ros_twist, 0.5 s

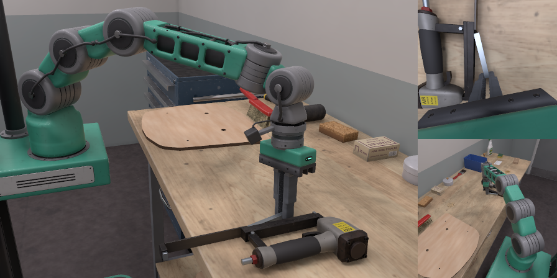R 499 -470 919, -2 -12 -99, -28 95 -11, 10. Camera 112 -1081 1370, 31 87 -38, 94 -33 1

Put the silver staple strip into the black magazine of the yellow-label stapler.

twist: {linear: {x: 0.000, y: -0.012, z: 0.002}, angular: {x: 0.00, y: 0.00, z: 0.00}}
gripper: {position: 0.016}
